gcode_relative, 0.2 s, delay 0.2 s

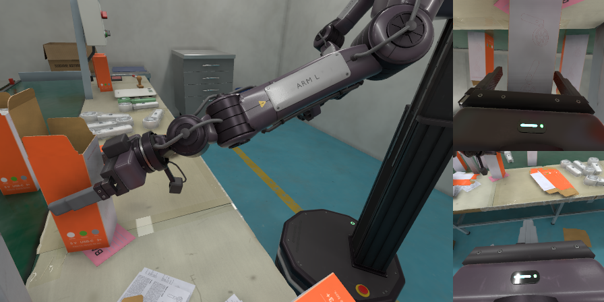R 344 208 125, 68 56 -48, 65 -76 4, 0. L 601 665 124, 78 51 -36, -54 84 1, 110. Camera 259 873 365, 30 -83 -47, -93 -36 4

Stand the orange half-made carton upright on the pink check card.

T1 G91 G1 X-0.1 Y0.0 Z0.0 A0.0 B0.0 C0.0 S0.2
T2 G91 G1 X-10.0 Y-7.1 Z3.2
